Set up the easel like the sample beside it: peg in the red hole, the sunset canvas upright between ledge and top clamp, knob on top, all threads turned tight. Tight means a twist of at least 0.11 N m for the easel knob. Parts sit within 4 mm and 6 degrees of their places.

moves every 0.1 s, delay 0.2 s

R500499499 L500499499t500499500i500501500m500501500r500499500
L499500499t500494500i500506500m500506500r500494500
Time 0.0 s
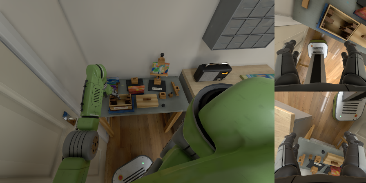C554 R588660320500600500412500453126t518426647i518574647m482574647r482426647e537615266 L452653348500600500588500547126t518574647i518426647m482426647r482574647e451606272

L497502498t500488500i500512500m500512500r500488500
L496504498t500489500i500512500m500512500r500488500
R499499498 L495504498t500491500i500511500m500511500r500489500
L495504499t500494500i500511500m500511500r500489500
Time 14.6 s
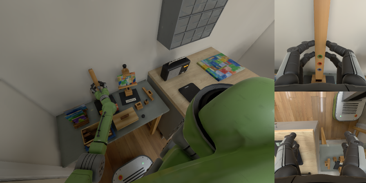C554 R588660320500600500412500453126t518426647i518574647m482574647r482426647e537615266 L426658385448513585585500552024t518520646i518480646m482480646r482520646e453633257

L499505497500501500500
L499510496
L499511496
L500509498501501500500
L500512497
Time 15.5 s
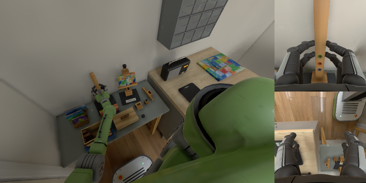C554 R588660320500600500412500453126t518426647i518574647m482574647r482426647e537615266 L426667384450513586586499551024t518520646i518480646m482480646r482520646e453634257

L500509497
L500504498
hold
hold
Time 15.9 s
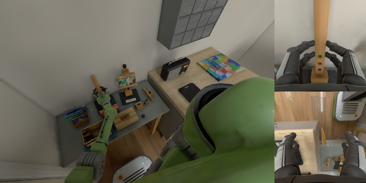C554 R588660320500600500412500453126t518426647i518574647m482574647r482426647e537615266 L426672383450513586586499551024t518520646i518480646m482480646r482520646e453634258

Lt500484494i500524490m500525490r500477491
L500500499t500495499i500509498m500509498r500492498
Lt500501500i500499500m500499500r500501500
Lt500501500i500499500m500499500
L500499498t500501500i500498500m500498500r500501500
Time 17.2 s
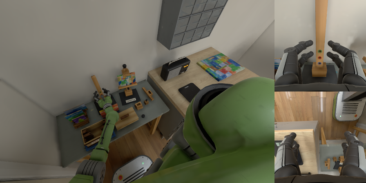C554 R588659320500600500412500453126t518426647i518574647m482574647r482426647e537615266 L430671376450513586586499551040t518528646i518472646m482472647r482528646e454637250

hold
hold
hold
L502498494499495494500t500498500i500502500m500503500r500498500
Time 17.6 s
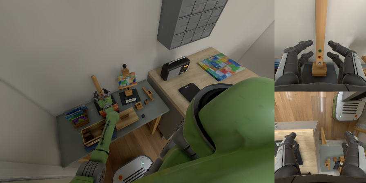C554 R588660320500600500412500453126t518426647i518574647m482574647r482426647e537615266 L431670376450513586586499551041t518528646i518472646m482472647r482528646e454637249

L504497490499489487500t500495500i500505500m500505500r500496500
L506496487498484480500r500496500
L507496485497481476500t500496500i500505500m500504500r500496500
L508496484497480474500t500497499i500504499m500505499r500496499
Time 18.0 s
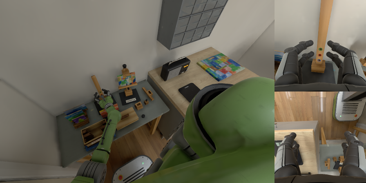C554 R588659320500600500412500453126t518426647i518574647m482574647r482426647e537615266 L432670373442523578578487562033t518524646i518475646m482476647r482525646e456636250

L506495484497480473500t500491497i500513496m500514496r500487496
L505495484496480473500t500499500i500502500m500502500r500498500
L504495484495480473500t500495499i500508498m500507498r500493498
L503496484495481473500t500504502i500494502m500493502r500505502
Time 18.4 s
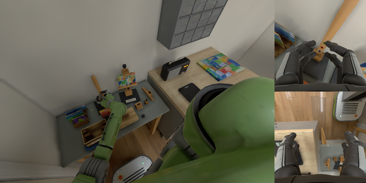C554 R588660320500600500412500453126t518426647i518574647m482574647r482426647e537615266 L434669366436549559548466581018t518518645i518484644m482485644r482517644e458633253

L501497484495481472500
L500498483495480472500r500505502
L499498482494480473500
L498500482493481473500
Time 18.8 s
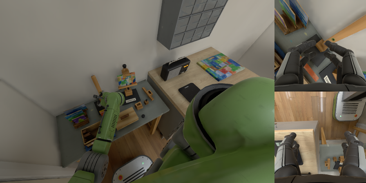C554 R588660320500600500412500453126t518426647i518574647m482574647r482426647e537615266 L436669359448576539510460591026t518521647i518479646m482479646r482521646e457628258

L497503482493481473500
L497505481493481473500
L497507481492482475500
L497507483493485479500
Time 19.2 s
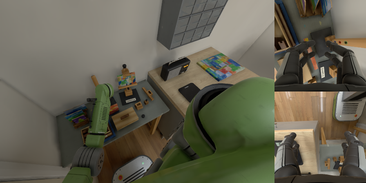C554 R588660320500600500412500453126t518426647i518574647m482574647r482426647e537615266 L437671351473594520472472592027t518522647i518478646m482478646r482521646e452625262

L498506486494488484500
L499503491497493491500
L499501496499497496500
hold
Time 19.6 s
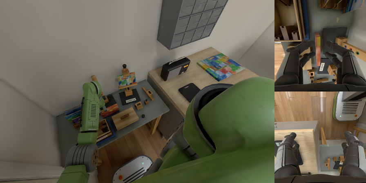C554 R589659320500600500412500453126t518426647i518574647m482574647r482426647e537615266 L437674345494599510452488587027t518522647i518478646m482478646r482521646e447624263

hold
L500509499
L500518499499501500500
L501522498
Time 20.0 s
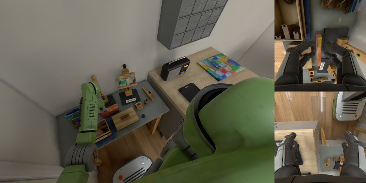C554 R588660320500600500412500453126t518426647i518574647m482574647r482426647e537615266 L437675345495599509451489587027t518522647i518478646m482478646r482521646e447624263

L501519499
L500515499
L500510499
L499506498
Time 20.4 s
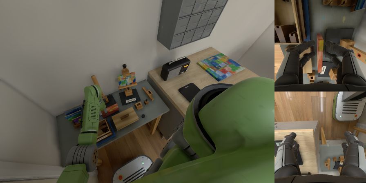C554 R588660320500600500412500453126t518426647i518574647m482574647r482426647e537615266 L437684345495600508452490587027t518522647i518478646m482478646r482521646e447626263

hold
hold
hold
L500499499t500494500i500505500m500505500r500495500
Lt500489500i500510500m500511500r500490500
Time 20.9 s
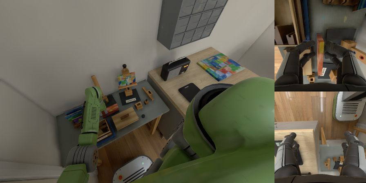C554 R588660320500600500412500453126t518426647i518574647m482574647r482426647e537615266 L437685345495600508452490587027t518522647i518478646m482478646r482521646e447626263

Lt500496499i500505499m500506499r500494499
Lt500487495i500519493m500519493r500481493
Lt500496499i500504499m500505499r500496499
Lt500486495i500517493m500518493r500482493
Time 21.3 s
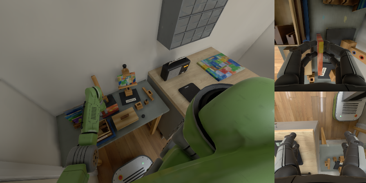C554 R588660320500600500412500453126t518426647i518574647m482574647r482426647e537615266 L437685345495600508452490587013t518514646i518486646m482486646r482514646e447626263

Lt500477489i500531484m500531483r500469483
Lt500473484i500537477m500538476r500463477
Lt500475486i500535479m500536478r500466479
Lt500477487i500533481m500534480r500468481
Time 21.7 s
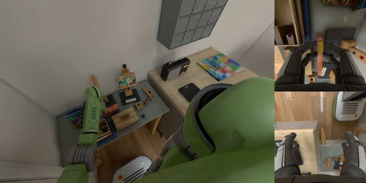C554 R588659320500600500412500453126t518426647i518574647m482574647r482426647e537615266 L437685345495600508452490587010t518512646i518486646m482487646r482512646e447626263

Lt500478488i500532482m500532481r500469482
Lm500532482r500470483
Lt500479489i500531483
Lm500531482r500471483
Re501506501 Lr500471484e500499500
hold
R492501503t500506500i500494500m500494500r500506500 L500491499m500531483
R481503510499499501500t500512500i500489500m500489500r500511500 L500478499
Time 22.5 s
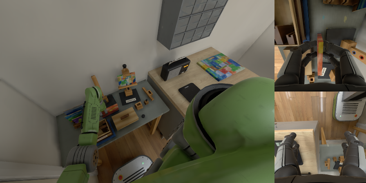C554 R588659320500600500412500453126t518426647i518574647m482574647r482426647e537616266 L437685345495600508452490587010t519512646i518486646m482487646r482512646e447626263

R467506519498498501500t500511500i500489500m500489500r500511500 L500465499
R457509525498497501500t500509499i500489499m500489499r500511499 L500457498
R449510529499496502500t500506500i500489500m500489500r500511500 L493456491502493499500
R446510529499496502500t500505500i500489500m500489500r500511500 L483460480505483497500
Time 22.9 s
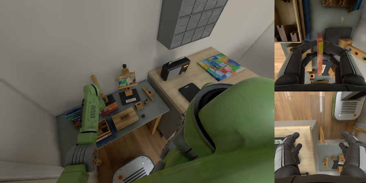C554 R579661326500600497412498452108t518438647i518562647m482562647r482438647e537618266 L437675345495599509452490587010t519512646i518486646m482487646r482512646e447623264

R500499498500500500500t500506500i500495500m500495500r500505500 L500499498500500500500
Rt500507500i500496500m500496500r500504500 L508514508
Rt500508500i500496500m500496500r500504500
R527495485501502499500t500498500i500496500m500496500r500505500 L511515511497510502500
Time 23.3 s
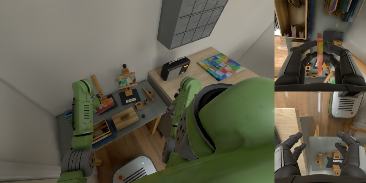C554 R565664334499600496414497448090t518446647i518552647m482552647r482448647e538620267 L434664341495599512441487580010t519512646i518486646m482487646r482512646e446623260

Rt500499500i500493500m500493500r500507500
Rt500501500i500492500m500492500r500508500 L506507505
R500499501t500511500i500483499m500483499r500516499 L498498499
R502498510500500500500t500504500i500503500m500503500r500497500 L489491498501499500500
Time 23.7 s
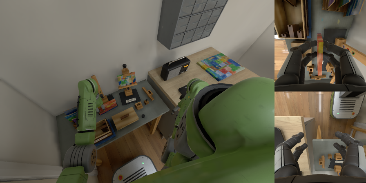C554 R571663330499600497414497450082t518448647i518546647m482546647r482454647e537619266 L436668344494599509449489585010t519512646i518486646m482487646r482512646e447622263

R505498523 L478481499501497500500
R504499536 L466471501500495500500
R499500544 L457465502500493500500t500480490i500530484
R489500548 L452461502500492500500
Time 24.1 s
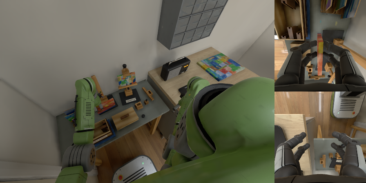C554 R573663338499600496413497450076t518453647i518545647m482545647r482455647e542619275 L431663345494599510446488584010t519512646i518486646m482487646r482512646e444619265

R478499549 L451459501500492500500
R468498547 L450458500500492500500
R462498542503500501500 L450459499500492500500
R453498528505500502500 L450459500500492500500
